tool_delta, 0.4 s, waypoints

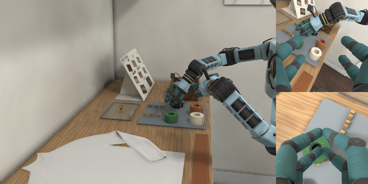R 161 519 1468, -62 76 -18, -28 0 96, 0, tips 19 -6 131, 19 7 131, -19 7 131, -19 -6 131. L 268 350 1200, -8 20 98, 90 -41 15, 59, tips 19 38 131, 19 -38 131, -19 -38 131, -19 38 131. Base. Camera 629, 0 30 95, 100 0 0

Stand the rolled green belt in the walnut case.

R489484527501501499500t500504500i500496499m500495498r500504498 L500500501500500500501t500500500i500500500m500500500r500501500 B500500500
